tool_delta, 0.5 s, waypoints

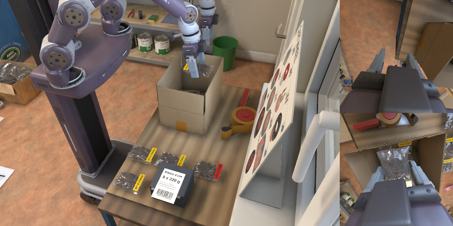R 73 641 916, 19 98 -8, -38 0 -92, 75. L 141 665 1185, 6 100 -3, -36 0 -93, 60. Base. Camera 896, -4 69 72, 100 6 0

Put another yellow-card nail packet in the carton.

R498437510501501500492 L499500500 B500500500
